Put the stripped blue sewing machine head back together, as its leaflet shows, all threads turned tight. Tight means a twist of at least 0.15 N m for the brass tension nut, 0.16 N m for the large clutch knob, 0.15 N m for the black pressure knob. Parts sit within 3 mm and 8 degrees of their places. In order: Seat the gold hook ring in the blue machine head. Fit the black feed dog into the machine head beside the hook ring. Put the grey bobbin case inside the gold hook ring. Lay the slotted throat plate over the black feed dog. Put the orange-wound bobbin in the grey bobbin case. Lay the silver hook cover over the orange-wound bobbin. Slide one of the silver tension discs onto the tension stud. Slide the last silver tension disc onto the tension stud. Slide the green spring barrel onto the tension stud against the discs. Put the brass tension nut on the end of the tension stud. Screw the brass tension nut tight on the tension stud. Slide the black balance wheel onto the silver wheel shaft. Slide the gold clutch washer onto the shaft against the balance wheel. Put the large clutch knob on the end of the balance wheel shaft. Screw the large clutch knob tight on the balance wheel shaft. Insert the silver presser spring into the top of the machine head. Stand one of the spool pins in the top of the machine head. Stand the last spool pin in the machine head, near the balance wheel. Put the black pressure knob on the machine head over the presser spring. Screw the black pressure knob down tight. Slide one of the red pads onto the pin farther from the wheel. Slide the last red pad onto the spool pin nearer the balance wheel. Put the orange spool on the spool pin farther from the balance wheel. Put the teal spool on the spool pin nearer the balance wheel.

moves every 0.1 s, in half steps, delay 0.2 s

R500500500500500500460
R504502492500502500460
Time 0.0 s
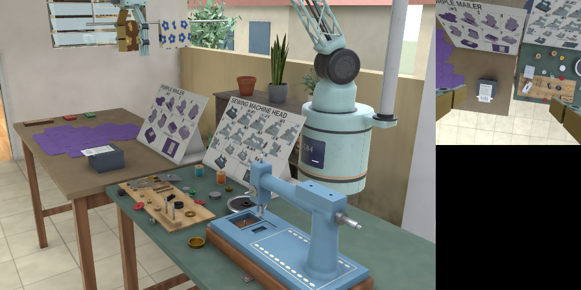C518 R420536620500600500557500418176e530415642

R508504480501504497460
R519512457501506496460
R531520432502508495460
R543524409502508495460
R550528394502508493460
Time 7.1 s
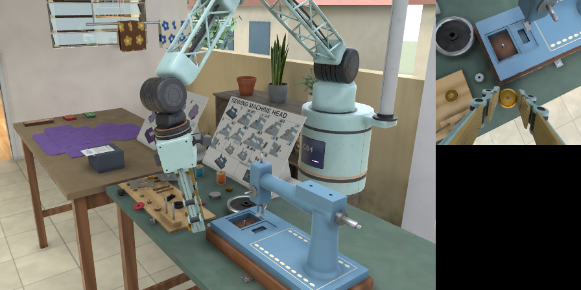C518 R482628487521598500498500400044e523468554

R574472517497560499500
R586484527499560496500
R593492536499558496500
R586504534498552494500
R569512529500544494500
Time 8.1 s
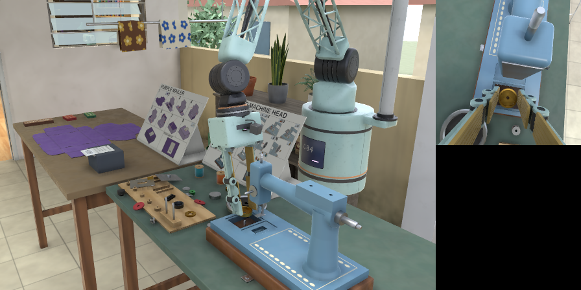C518 R514624496513597480418499443044e541443564

R499504498
R500500500
hold
hold
hold
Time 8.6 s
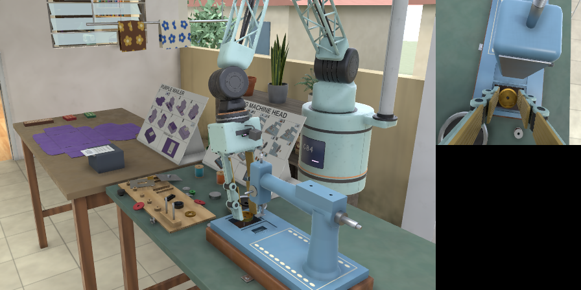C518 R514627496514597480418500443044e540445562

R500502500
R499508498
R497514499
R498516501
R500508500
R500502500
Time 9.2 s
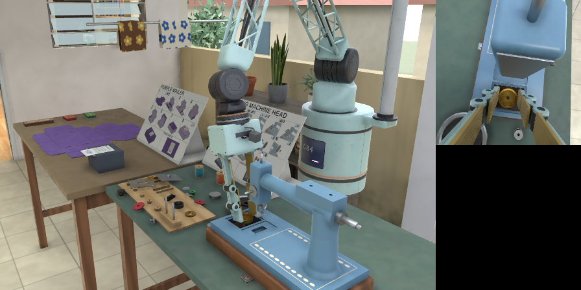C518 R514628496514597480418500443044e539446562

hold
hold
R500506500
R500512500
R500514500
R500512500
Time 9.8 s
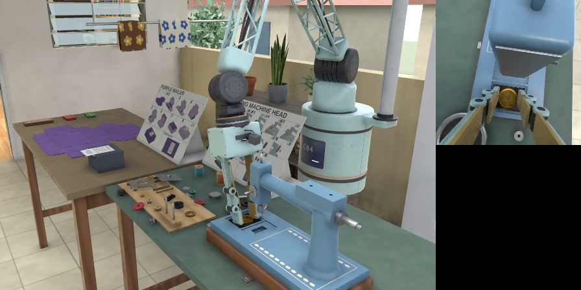C518 R514630496514597480418500443044e539447561

R500508500
hold
hold
R500502500500500500510
R500502500500500500506
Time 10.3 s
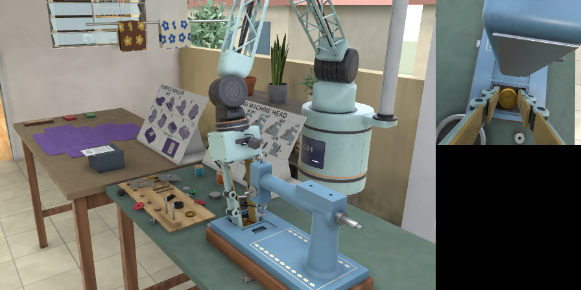C518 R514633496514597480418500443044e538448560

hold
hold
R500492500
R500482500
R498462501
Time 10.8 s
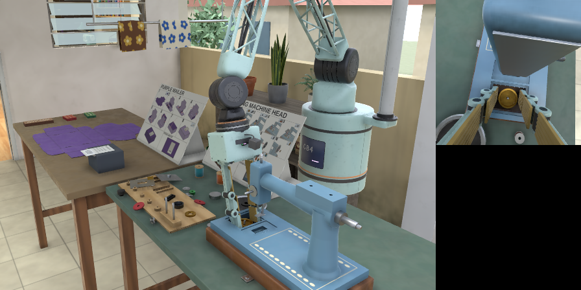C518 R514633496514597480418500443050e538449560

R497442503499498496500
R482428517495492491500
R458428542490486484500
R435442563486482479500
R423462577485482476500
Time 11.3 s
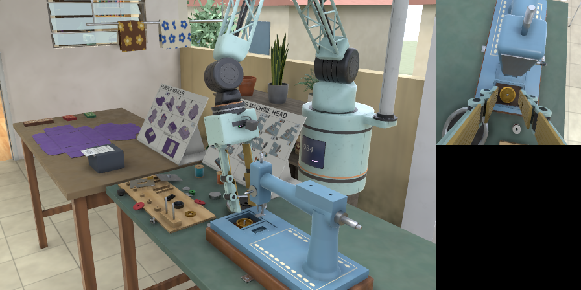C518 R513621497516596478419500442050e540442566

R416482582486484477500
R411496586486484479500
R414504587486484479500
R414510587485486480500
R416518586485486482500
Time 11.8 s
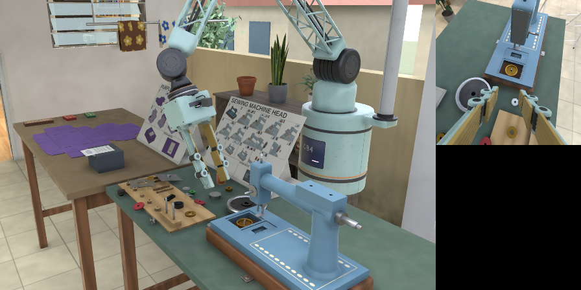C518 R491612519537588470430505428050e520443585

R416526586485486482500
R416534582485486482500
R418540581483486482500
R425548577484488484500
R431556570484488484500
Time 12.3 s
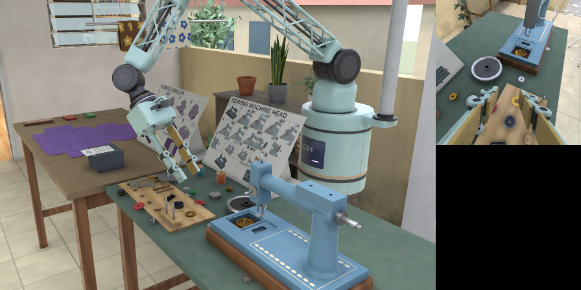C518 R468617541555576465441505419050e494460601

R444560558485490486500
R461560539487492488500
R480550522490496491500
R491540510494498496500
R499522504496498499500
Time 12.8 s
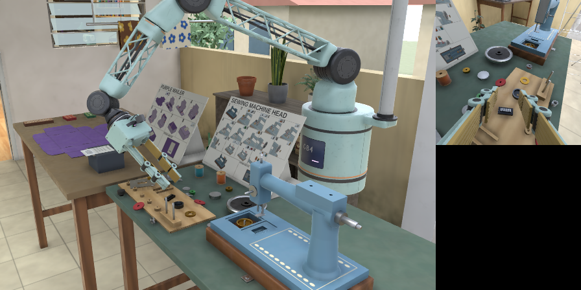C518 R454630555566564462449501414050e473487612

R501510502
hold
hold
hold
R499512498
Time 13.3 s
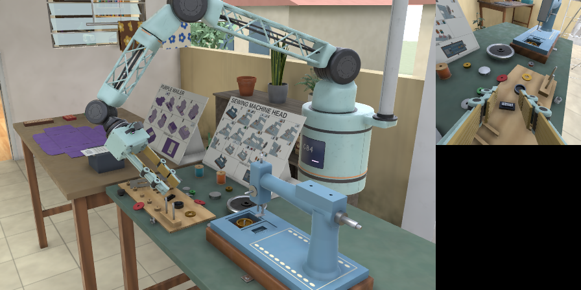C518 R453635556569561461451500413050e470495613

R499522496
R499528498
R500522500
R500512500
hold
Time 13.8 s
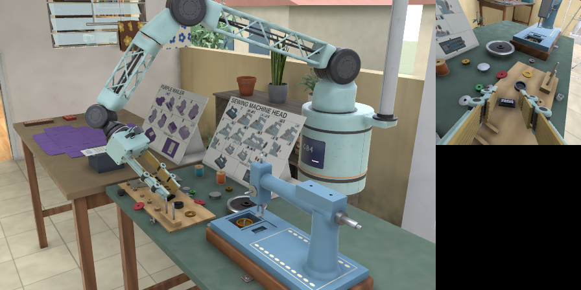C518 R453640556569561461451500413050e469498612

R500500500
hold
R500500500500500500485
hold
hold
hold
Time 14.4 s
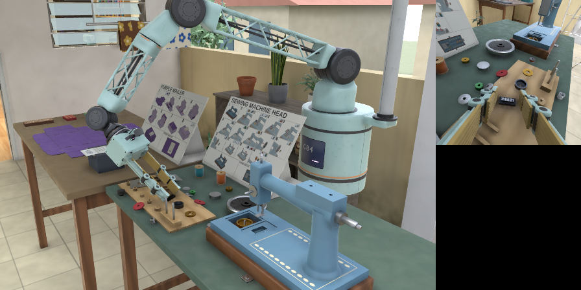C518 R453641556569562461451500413050e468499612

R500498500
R500488500
R500472500500502500495
R501446497
R508424493500506500500
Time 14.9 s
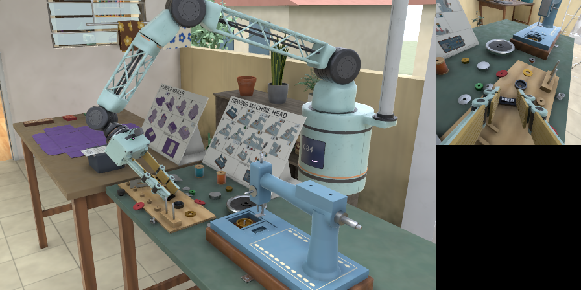C518 R453640556569561461451500413040e468498612

R531414474502510499500
R554416454502514499500
R571436435502516499500
R580454426500518500500
R584474420499518498500
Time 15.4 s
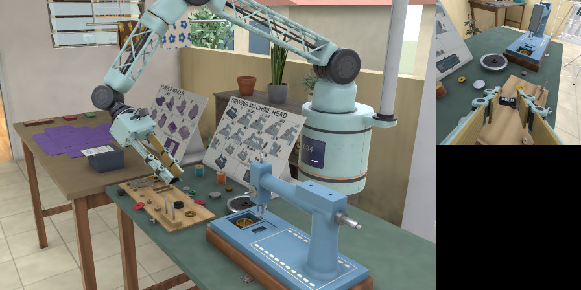C518 R459621550564562456444500417039e477479612

R586488419499516498500
R586502419497516499500
R588510419497516499500
R586518417499516498500
R583524416500516500500
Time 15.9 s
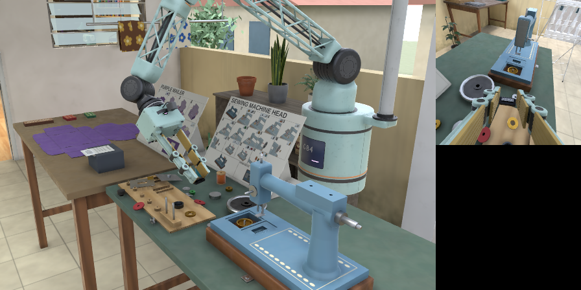C518 R481615530557563447432500427039e492463602

R583528416498516501500
R581530417498516501500
R572530422497514499500
R564528429499512498500
R549522441497510499500
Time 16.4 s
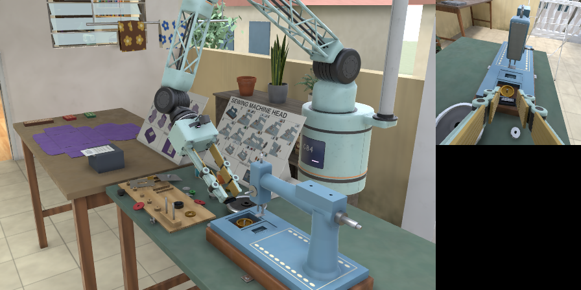C518 R503621508549562439422500438039e502460586

R538514451498506501500
R525508462498504501500
R522506467
R519504470
R520504472
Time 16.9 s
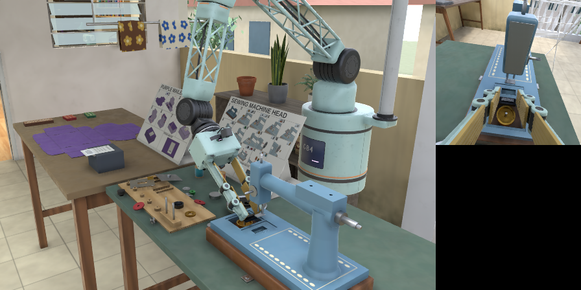C518 R516626493545562435418500443039e509462573

R517502475
R512502481
hold
R501502497
R500500500
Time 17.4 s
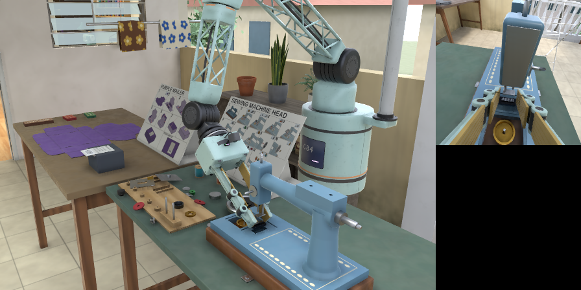C518 R521626486544562435418500443039e513463568

hold
hold
R497504499497500497500
R497508499494500494500
R498512501494498494500
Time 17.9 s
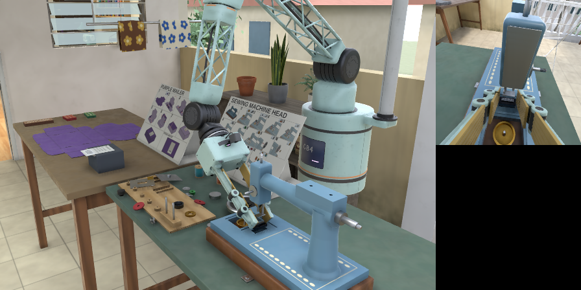C518 R521627486544561435417500444039e513463568

R498512501
R500508500497500499500
R500504500
hold
hold
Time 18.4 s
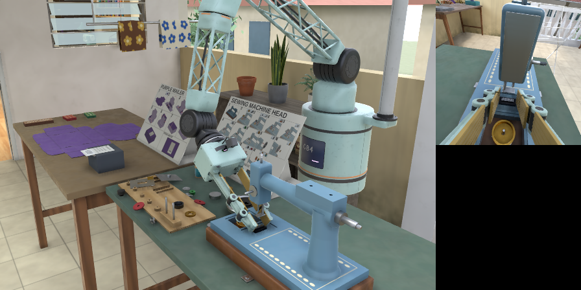C518 R520629486547557433418500443039e509469567

R500500500500500500510
R500500500500500500507
hold
hold
R498496505
R491486511
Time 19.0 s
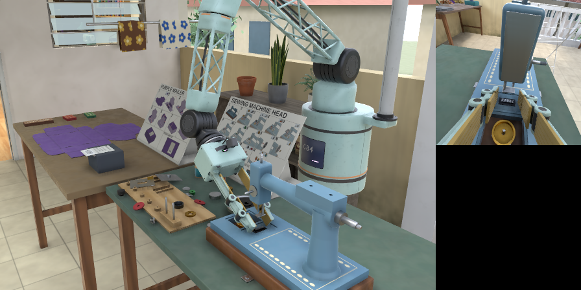C518 R520629486547557433418500443048e509469567

R482472527
R467456545
R451448566507502502500
R435450580518506504500
R423462584526508508500
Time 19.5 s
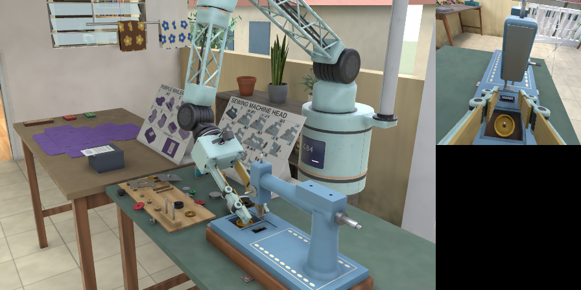C518 R517624491546558432418500443047e508464573

R413480585532510512500
R407496585534512513500
R404506584537514515500
R401516581538514517500
R404528578538516517500
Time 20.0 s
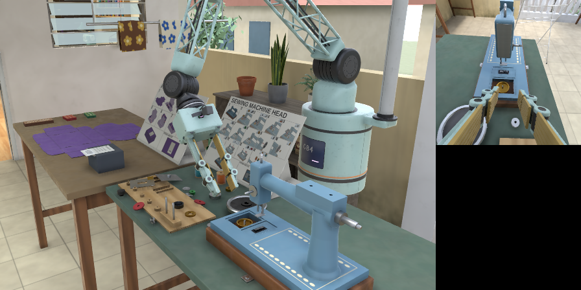C518 R496616513536573442413505452047e510448591

R405538575536518519500
R414548568535518522500
R430554554533516520500
R447558537529514517500
R467552522522512516500
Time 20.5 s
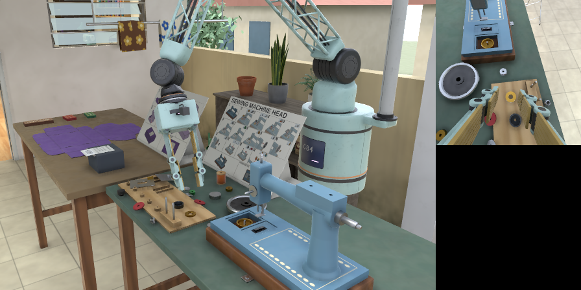C518 R474622532520589460407506465047e509446597

R486540509515508514500
R497522503510504509500
hold
R500504500
hold
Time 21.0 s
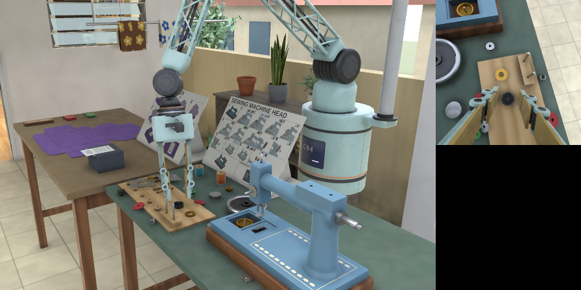C518 R464635539507597475403501475047e507451591

hold
hold
R500510500
R500522500
R500526500
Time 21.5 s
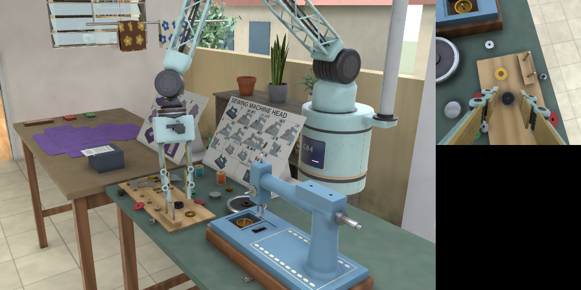C518 R464635539506597476403500475047e508451591

R500522500
R500512500
hold
hold
R500498500500500500482
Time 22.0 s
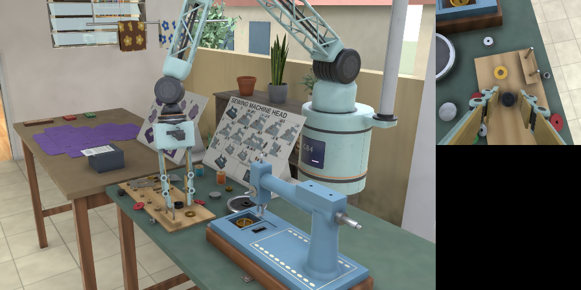C518 R464641539506597476403500475047e505454589

hold
hold
hold
hold
hold
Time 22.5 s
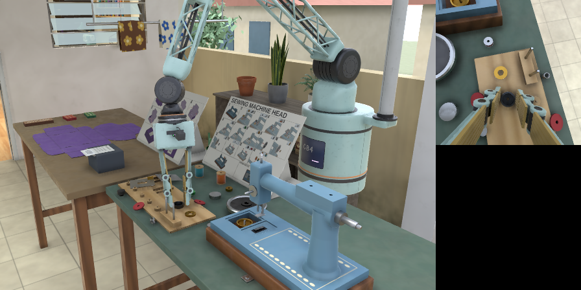C518 R464640539506597476403500475035e505454589

hold
R500490500500500500493
R499474498500500500504
R503448497502498499500
R511430490502496499500
R534422471502490499500
R557428451502486499500
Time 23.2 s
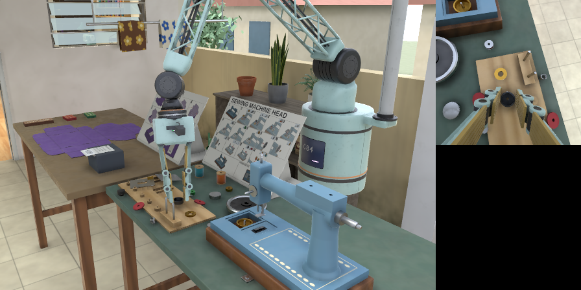C518 R464635539506597476403500475034e508450591

R574442434502484499500
R583456427501484497500
R586468426499486498500
R586476426499486496500
R588484423499486496500
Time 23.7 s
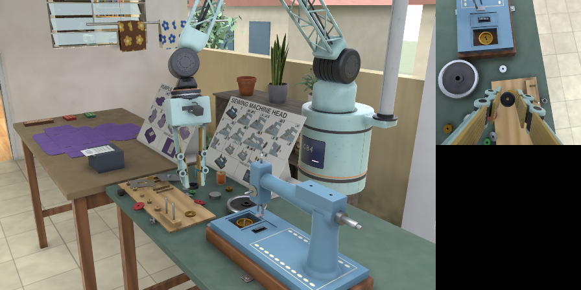C518 R479618526508597479407499464034e525438586

R588494423497484497500
R588504423497484497500
R583514429497486497500
R568530440497486497500
R552542454497488497500
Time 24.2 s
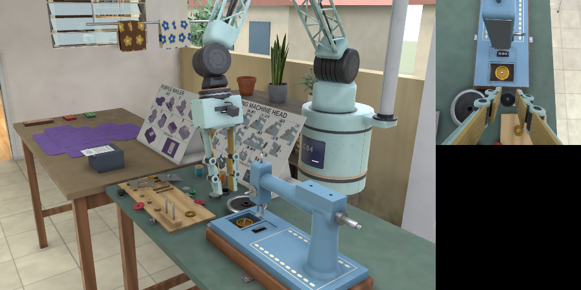C518 R502614506511597480412500452034e539436574

R529544473497492497500
R512542487497494499500
R503534497
R500524500
hold
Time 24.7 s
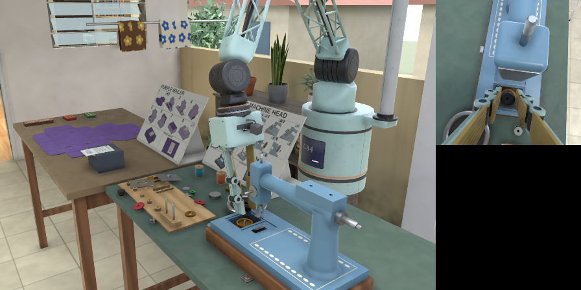C518 R514623496513597481417501444034e542443563

hold
R500500500
hold
hold
hold
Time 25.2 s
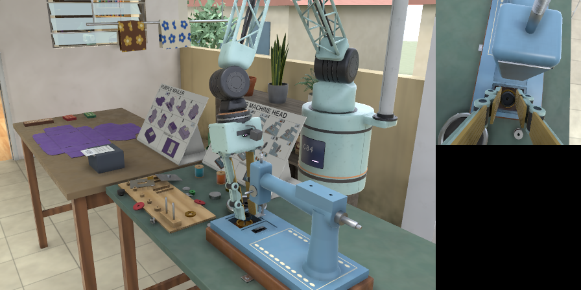C518 R514627496514597480417500444034e541445562

R500502500
R500506500
R499512498497500499500
R497516499
R498516501
R500512500
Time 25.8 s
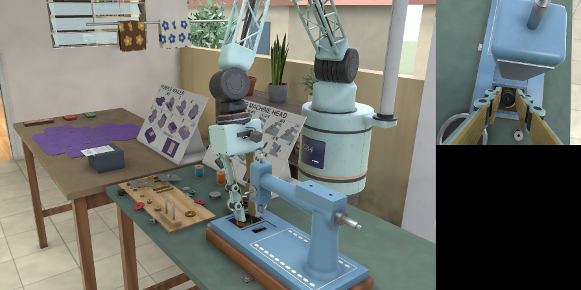C518 R514628496514597480418500443034e540446561

hold
hold
hold
R500500500500500500510
R500502500500500500506
